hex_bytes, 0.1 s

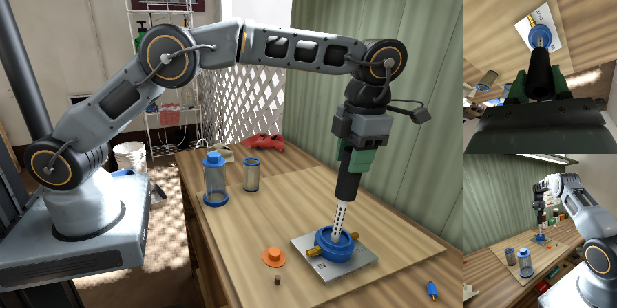R 242 224 434, 1 100 0, 9 0 -100, 40. Base. Camera 497, -1 43 90, 100 1 0

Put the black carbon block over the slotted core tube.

8007FC823800800800A91800800800
